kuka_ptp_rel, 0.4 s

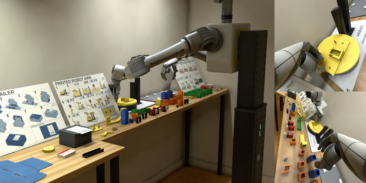R joints 30 51 -37 133 51 -74 20, 528 -156 191, 0 0 -100, 67 75 0, 43, tips 14 21 134, 26 80 135, 7 80 135, -11 43 71. L joints 47 54 -63 95 52 -43 26, 702 244 86, 0 1 -100, -85 52 1, 19, tips 16 -35 133, 25 -71 135, 7 -70 134, -11 -43 69. Torso joints 803. Base. Camera -758 2057 604, 57 -80 -20, -82 -58 0

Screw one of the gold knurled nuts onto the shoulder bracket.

R: PTP_REL {A1 0.03, A2 -0.05, A3 -0.04, A4 -0.19, A5 0.04, A6 0.07, A7 -0.10}
R: GRIP(43.0)
L: PTP_REL {A1 -4.98, A2 -11.52, A3 6.76, A4 0.30, A5 -27.99, A6 -32.03, A7 47.72}
L: GRIP(2.8)
L: SET_thumb({thumb_x -0.2, thumb_y -2.1, thumb_z -0.9})
L: SET_index({index_x -0.3, index_y 2.6, index_z -0.5})
L: SET_middle({middle_x -0.9, middle_y 2.6, middle_z -0.6})
L: SET_ring({ring_x 0.0, ring_y 0.0, ring_z -2.8})
